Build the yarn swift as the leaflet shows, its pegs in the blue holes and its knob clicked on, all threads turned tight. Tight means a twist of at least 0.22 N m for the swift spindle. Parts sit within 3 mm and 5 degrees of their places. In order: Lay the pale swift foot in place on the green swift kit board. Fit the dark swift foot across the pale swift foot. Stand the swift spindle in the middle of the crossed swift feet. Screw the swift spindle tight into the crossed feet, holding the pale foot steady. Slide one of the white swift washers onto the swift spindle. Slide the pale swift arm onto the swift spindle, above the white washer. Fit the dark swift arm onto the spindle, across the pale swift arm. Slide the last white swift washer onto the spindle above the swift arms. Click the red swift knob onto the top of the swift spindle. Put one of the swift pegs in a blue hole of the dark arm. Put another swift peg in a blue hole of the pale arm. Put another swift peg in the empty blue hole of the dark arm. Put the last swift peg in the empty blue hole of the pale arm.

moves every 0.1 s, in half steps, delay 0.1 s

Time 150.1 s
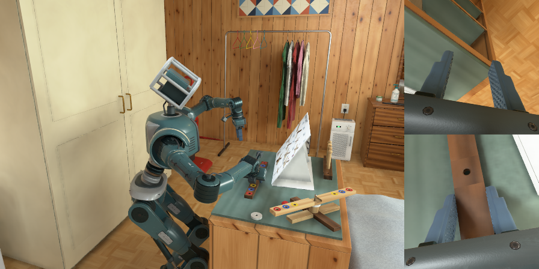C518 R566669590526568568593500464035e506630493 L555649682513599504487498599044e507608741

R498462499
R490444498500504500500
R478434495500510500500
R465422491498518499500
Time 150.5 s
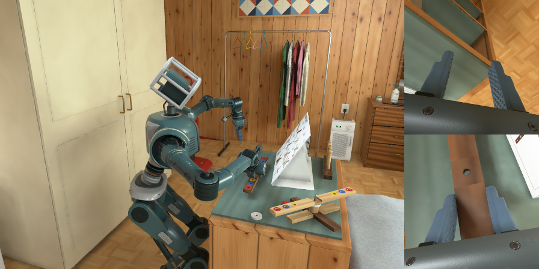C518 R564658589529569567592500461035e504625492 L555649682513599504487498599044e507608741

R451414488496524498500
R445408487496526498500
R445408487497526501500e474456489
R445408485497526501500e481456494
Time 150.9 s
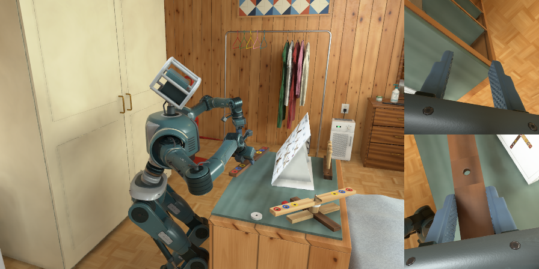C518 R551636586543571556581498442035e498617488 L555649682513599504487498599044e507608741

R446406483496526500500e487452499
R451408481496528500500
R457410477496530498500
R470418470496532498500
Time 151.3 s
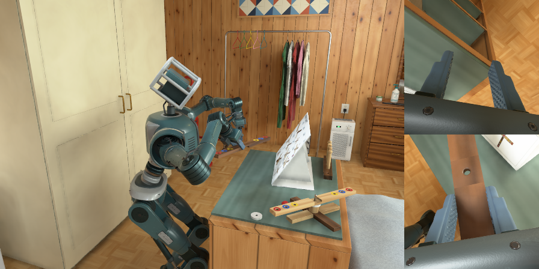C518 R541619581553572545568495427035e496606489 L555649682513599504487498599044e507608741

R481426463496534498500
R496436459498536499500
R507446453498536499500
R520458448496536498500
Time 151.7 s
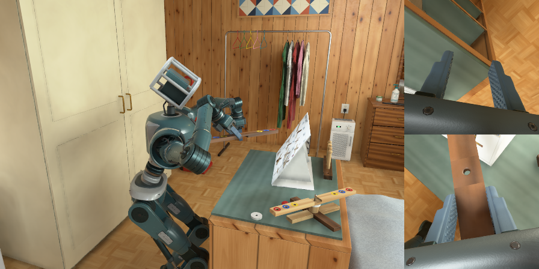C518 R540605572563573528546493412035e496599490 L555649682513599504487498599044e507608741

R531466444494538498500
R541476441496538498500
R547482437497538497500e497492501
R553488433497538497500
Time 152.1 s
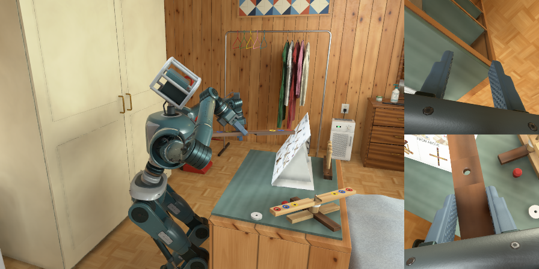C518 R550599557569572503515490402035e497596492 L555649682513599504487498599044e507608741

R557492433497536497500
R559496434495536496500
R558500431497538497500
R558506431497538497500
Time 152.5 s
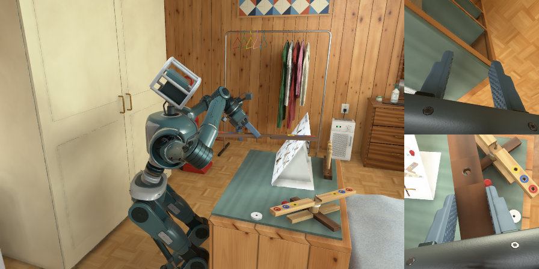C518 R563599542568571482487488402035e499597492 L555649682513599504487498599044e507608741

R558512431499538497500
R557518433500538496500
R558524431500538496500
R558532431501538498500e512508503
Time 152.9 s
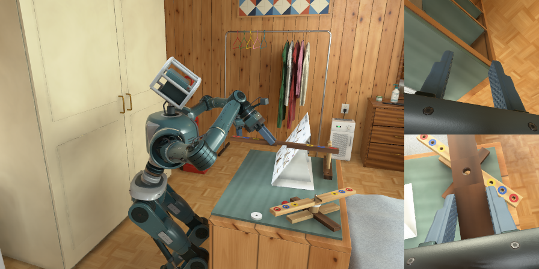C518 R574602529563570465461489408035e502599493 L555649682513599504487498599044e507608741

R557538433502536496500
R559542438502536496500
R558548446502536496500
R558554466502538494500
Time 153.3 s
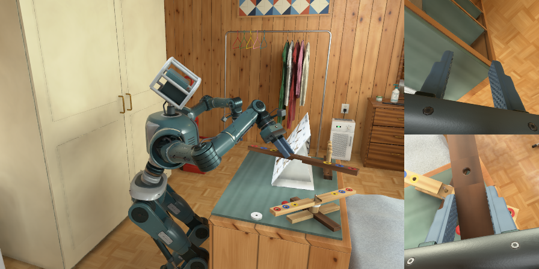C518 R587612515551570450437491423035e507601496 L555649682513599504487498599044e507608741

R559560489501536492500
R560568513501534492500
R557574533504534491500
R554574547502532490500
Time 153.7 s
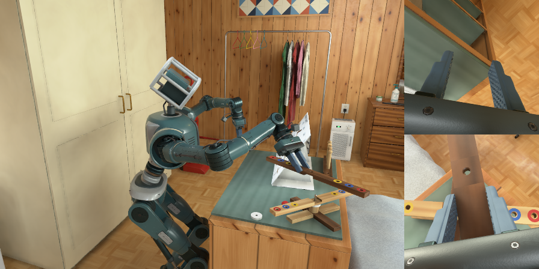C518 R601629518537569438416497446035e521605505 L555649682513599504487498599044e507608741

R548572551502528490500
R535568541501520492500
R520558524502512496500
R509548510501506498500
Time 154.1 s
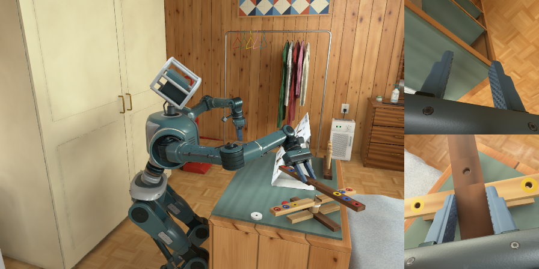C518 R607642525531568434409501458035e531611516 L555649682513599504487498599044e507608741

R505536504
R502518501
hold
R497498501
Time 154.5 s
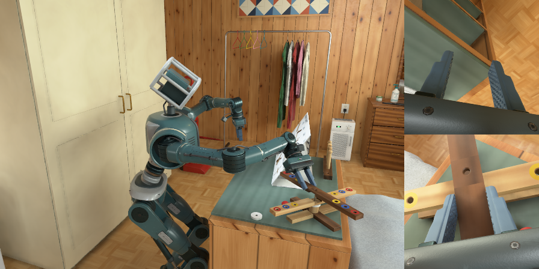C518 R608647526531568433409502459035e531613517 L555649682513599504487498599044e507608741

hold
R500500500
R501508503499500502500
R504516506500500504500
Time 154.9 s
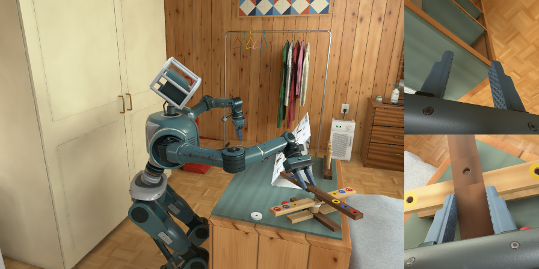C518 R608647526531568433409501459035e531613517 L555649682513599504487498599044e507608741

R504518506e507500509
R501514503
R500510500
R500510500
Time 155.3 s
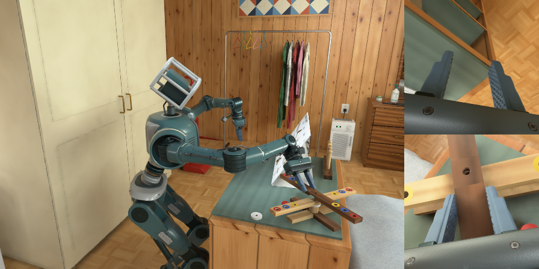C518 R608651527530569434409500459035e532614518 L555649682513599504487498599044e507608741

hold
hold
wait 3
R497498501
hold
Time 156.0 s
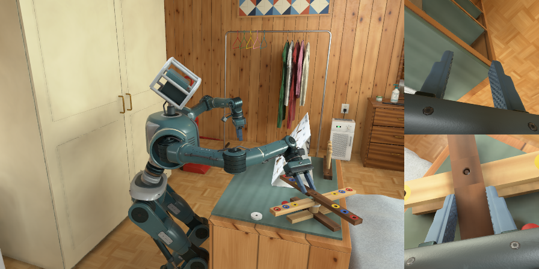C518 R608652527530569434409500459035e532614518 L555649682513599504487498599044e507608741

R499498502
hold
hold
R500504500498500504500
R498510499497500507500
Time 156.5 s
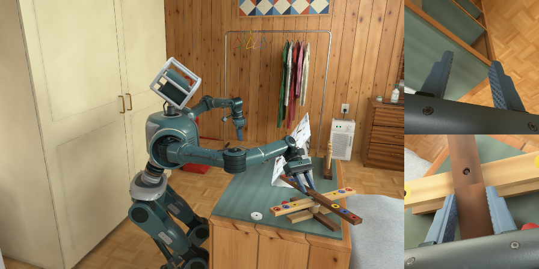C518 R608652527528569433409498459035e532614519 L555649682513599504487498599044e507608741

R498512499
R499512497498500504500
R499510497
R498506499
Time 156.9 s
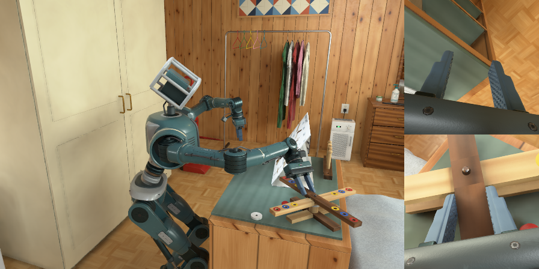C518 R608655527527569433409495459035e533615519 L555649682513599504487498599044e507608741

hold
R499500502
R498500504
hold
R501500503
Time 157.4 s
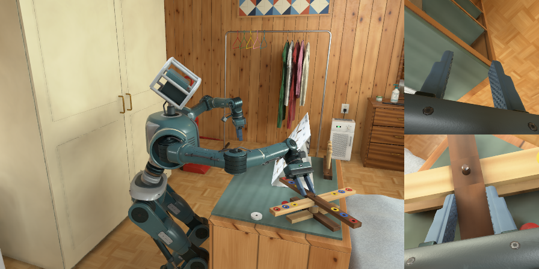C518 R608655527527569433409495459035e533615519 L555649682513599504487498599044e507608741

R504500502
R502500501500500496500
R500502500501500494500
R500508500502500494500
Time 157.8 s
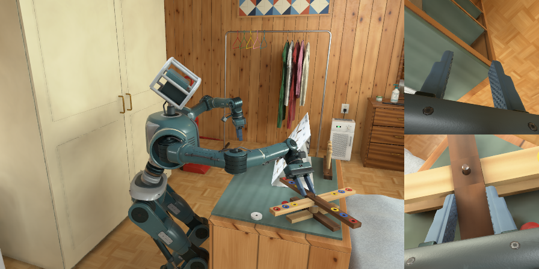C518 R608655527528568433409497459035e533616519 L555649682513599504487498599044e507608741

R500510500
R500506500501500498500
hold
hold
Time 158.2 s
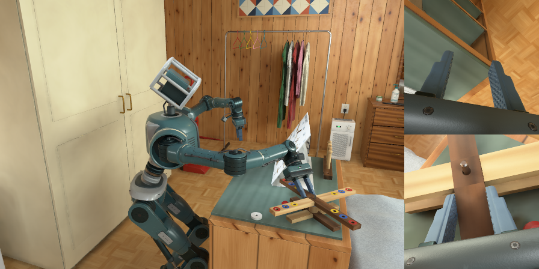C518 R608657527529569434409499459035e532617518 L555649682513599504487498599044e507608741

R500500500500500500512
hold
hold
hold
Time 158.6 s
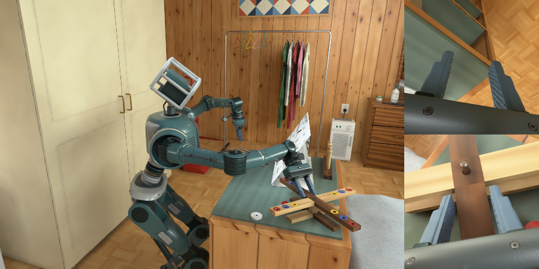C518 R608657527529569434409500459047e532617518 L555649682513599504487498599044e507608741

hold
hold
hold
R498486504500500500511
R496468505
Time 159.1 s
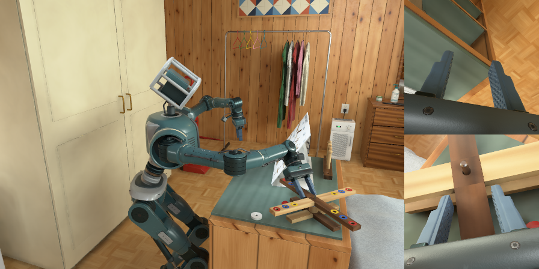C518 R608656527529569434409499459052e532616518 L555649682513599504487498599044e507608741

R489454504500498500500
R478448501501494498500
R457460494501490498500
R435476485500486500500
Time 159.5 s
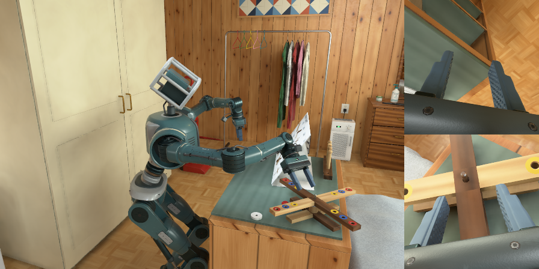C518 R603646527533569435411501455058e529612513 L555649682513599504487498599044e507608741

R420500479502482501500
R413518475502482501500
R406530475500484500500
R403532478500486500500
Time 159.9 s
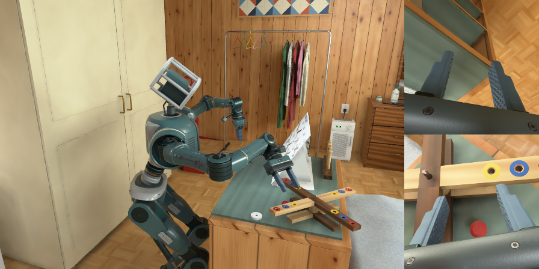C518 R584648522542568440417501444058e513614498 L555649682513599504487498599044e507608741

R402532480500488500500e414512446
R404530480500488500500e411510453
R411530484500490500500e417510464
R420530488499494502500
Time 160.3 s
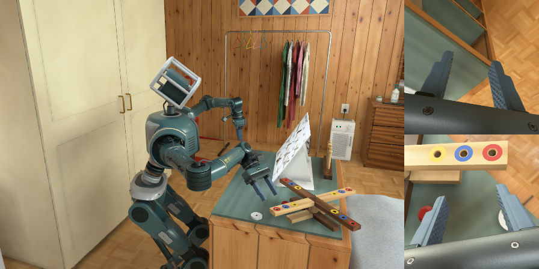C518 R561655517548568444423502436058e494617487 L555649682513599504487498599044e507608741

R442520493
R463514495500500504500
R481508498
hold
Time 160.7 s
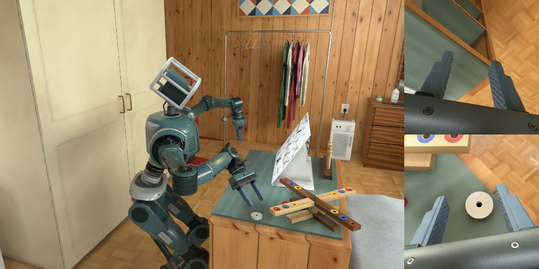C518 R554658516547568444424500435058e487618484 L555649682513599504487498599044e507608741

R500500500500500500500
hold
R501502498
R504512495
R506524492
R507534490
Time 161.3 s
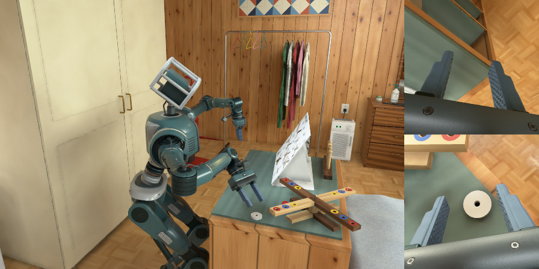C518 R555660516547568444424500435058e486619484 L555649682513599504487498599044e507608741

R507538488
R506534492
R503526497
R501522498
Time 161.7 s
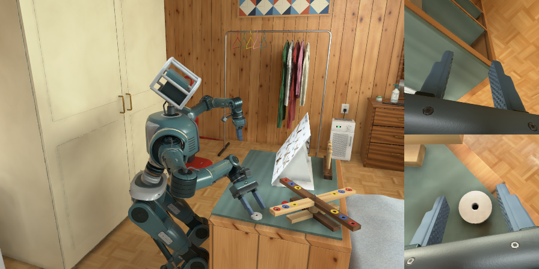C518 R556668514547568444424500435058e486621484 L555649682513599504487498599044e507608741

R500518500
R500510500
hold
R500500500
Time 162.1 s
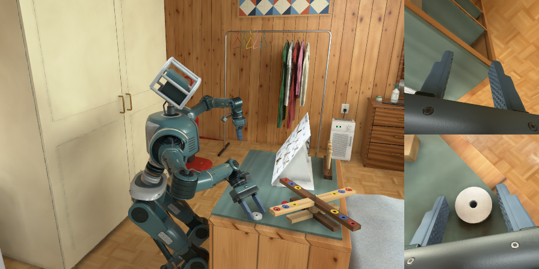C518 R556670514547568444424500435058e487621484 L555649682513599504487498599044e507608741

hold
R500500500500500500460
R500500500500500500460
R500500500500500500460
R500500500500500500460
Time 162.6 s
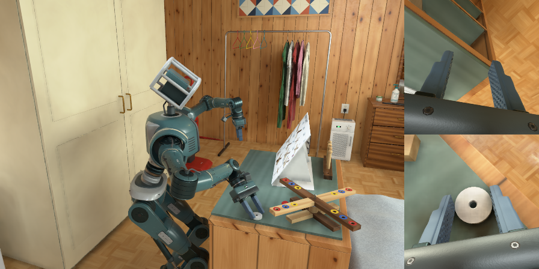C518 R556670514547568444424500435043e486621484 L555649682513599504487498599044e507608741

R500500500500500500490
R500500500500500500490
R500500500500500500490
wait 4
R500484500
R502466501
R514456504500496500500
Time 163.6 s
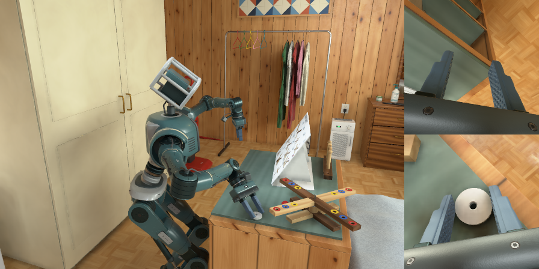C518 R556668514547568444424500435042e486620484 L555649682513599504487498599044e507608741

R531452509500490500500
R556450516500482500500
R578450521500476500500e533480510
R592452518500472500500e539478515
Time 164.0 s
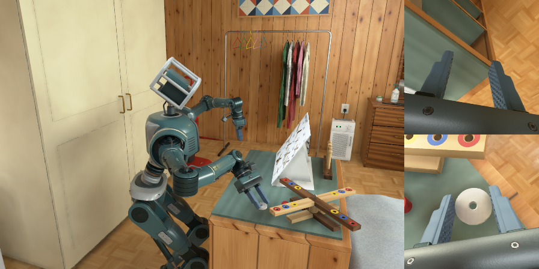C518 R565657516552569449431500428042e491617486 L555649682513599504487498599044e507608741

R598454514500470500500
R600458510501472498500
R601458509501474498500
R602460507501474498500
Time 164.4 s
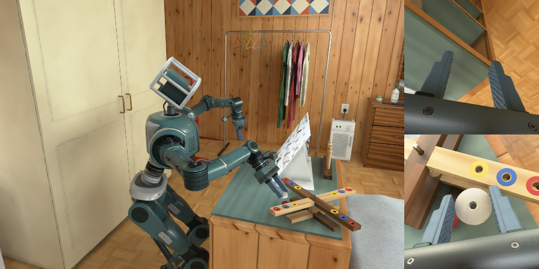C518 R590646520563569463449500414042e500614490 L555649682513599504487498599044e507608741

R603460503501476498500
R589466495498480499500e540484524
R573476488498486499500e533486521
R549498486500492500500e520498513
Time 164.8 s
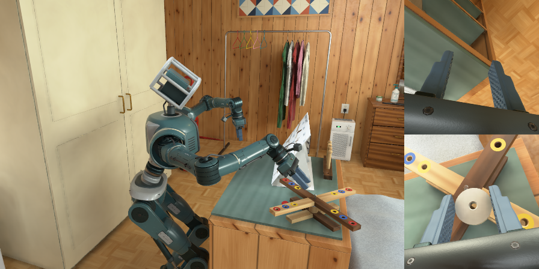C518 R607639520567569472462500408042e509611495 L555649682513599504487498599044e507608741

R531518489500496500500e510506507
R514530493
R503530497
R499520497
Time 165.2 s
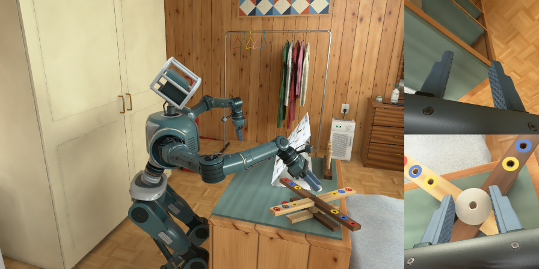C518 R613644518568569474464500407042e511613496 L555649682513599504487498599044e507608741

R500508500
hold
hold
R501508503
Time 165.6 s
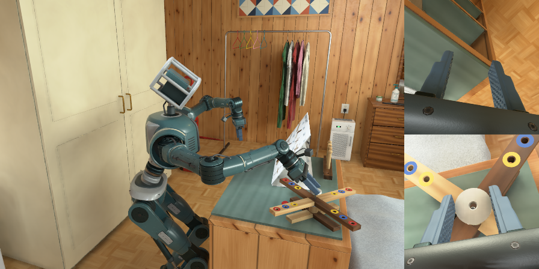C518 R613645518568568474464500407042e511614496 L555649682513599504487498599044e507608741

R502514505
R502516505
R501514503
R500512500
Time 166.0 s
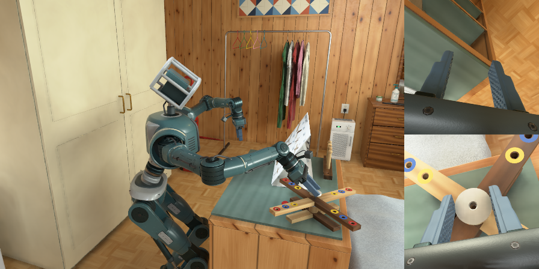C518 R614648519568569474464500407042e511615496 L555649682513599504487498599044e507608741

R500510500
R500506500503500499500
hold
R500500500500500500500
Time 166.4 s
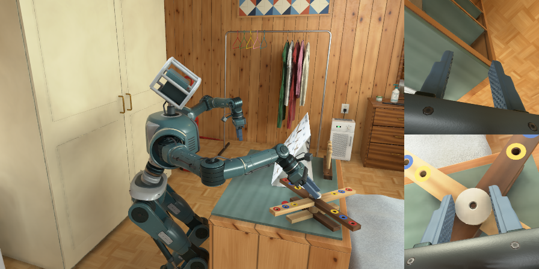C518 R614649519568569475464501407042e511615496 L555649682513599504487498599044e507608741

hold
hold
R500508500
R500516500
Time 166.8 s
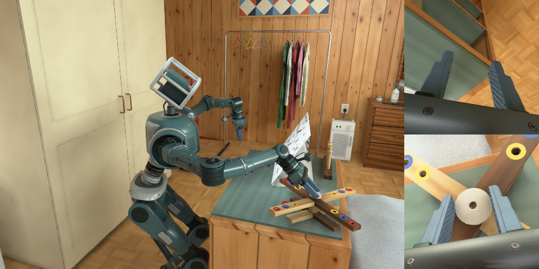C518 R614651519568569474464501407042e511616496 L555649682513599504487498599044e507608741

R500516500
R500512500
hold
hold
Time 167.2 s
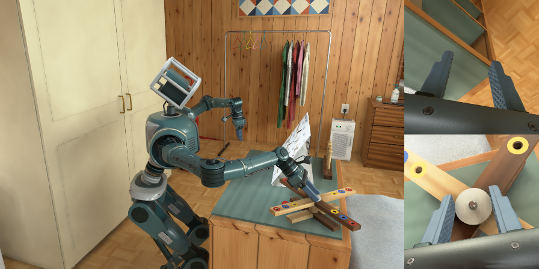C518 R614653519568568474464501407042e511617496 L555649682513599504487498599044e507608741

hold
R500500500500500500513
hold
hold
hold
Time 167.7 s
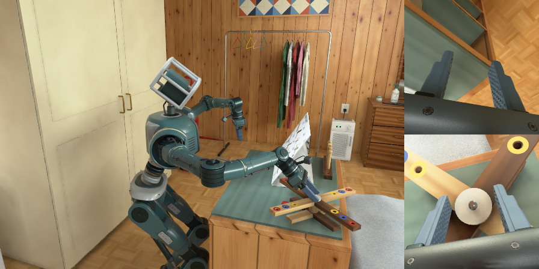C518 R614653519568568474464501407055e511617496 L555649682513599504487498599044e507608741

hold
hold
R497484501500500500489
R493466501
R486454507501496498500
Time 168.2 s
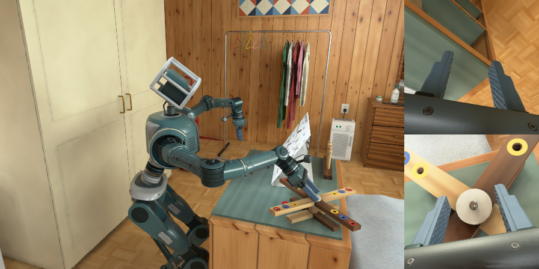C518 R613648519569568475465501407055e511615496 L555649682513599504487498599044e507608741

R475454513500492496500
R453466523499486493500
R433486534498480490500
R426510540496476489500
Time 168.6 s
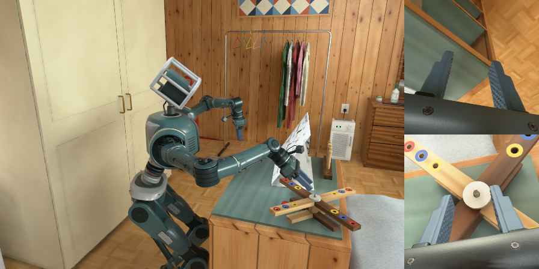C518 R601642525575563482476501403044e502615491 L555649682513599504487498599044e507608741

R431534540496476489500e436510472
R445554533497480492500
R457564523499484493500
R472556514500488496500
